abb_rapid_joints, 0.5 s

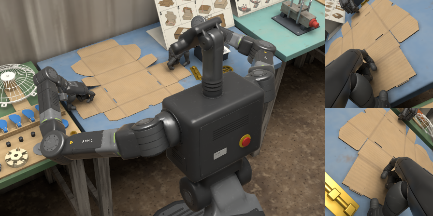R joints 76 48 -63 75 110 -78 -69, 552 -235 1, 0 6 -100, 0 100 6, 30, tips 17 15 108, 16 75 108, 6 43 74, -10 40 66, -21 39 60. L joints 66 43 -43 75 99 -88 -67, 548 242 2, 0 -7 -100, 0 100 -7, 30, tips 17 -14 108, 16 -76 107, 6 -44 74, -10 -40 66, -21 -39 60. Torso joints 172. Base. Camera -655 684 1211, 59 -41 -69, -55 -84 3
T_ROB_R: MoveAbsJ [76.4,47.7,-63.2,75.3,110.1,-78.2,-69.4], vmax, fine, tool0;
T_ROB_R: g_MoveTo 29.6;
T_ROB_R: Set_thumb [17.2,14.7,108.4];
T_ROB_R: Set_index [16.3,75.3,107.7];
T_ROB_R: Set_middle [6.2,43.5,74.1];
T_ROB_R: Set_ring [-9.8,39.9,66.2];
T_ROB_R: Set_little [-21.3,38.9,59.9];
T_ROB_L: MoveAbsJ [65.9,43.2,-43.2,75.5,98.6,-87.9,-67.4], vmax, fine, tool0;
T_ROB_L: g_MoveTo 30.3;
T_ROB_L: Set_thumb [17.3,-14.4,108.5];
T_ROB_L: Set_index [16.2,-75.6,107.5];
T_ROB_L: Set_middle [6.4,-43.8,74.4];
T_ROB_L: Set_ring [-9.9,-40.1,66.2];
T_ROB_L: Set_little [-21.3,-38.9,59.9];
Set_torso [171.9];
Set_base [0.0,0.0,0.0];

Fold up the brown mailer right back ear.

T_ROB_R: MoveAbsJ [79.8,47.5,-64.1,76.9,111.4,-78.9,-66.3], vmax, fine, tool0;
T_ROB_R: g_MoveTo 13.8;
T_ROB_R: Set_thumb [15.4,22.6,104.2];
T_ROB_R: Set_index [15.7,75.6,107.3];
T_ROB_R: Set_middle [6.2,43.4,73.5];
T_ROB_R: Set_ring [-9.9,39.9,66.3];
T_ROB_R: Set_little [-21.0,38.9,59.9];
T_ROB_L: MoveAbsJ [68.3,42.7,-42.7,77.3,99.0,-89.3,-63.8], vmax, fine, tool0;
T_ROB_L: g_MoveTo 13.7;
T_ROB_L: Set_thumb [15.9,-22.4,103.3];
T_ROB_L: Set_index [15.5,-75.7,107.4];
T_ROB_L: Set_middle [6.4,-43.8,74.5];
T_ROB_L: Set_ring [-9.9,-40.1,66.3];
T_ROB_L: Set_little [-21.0,-38.9,60.0];
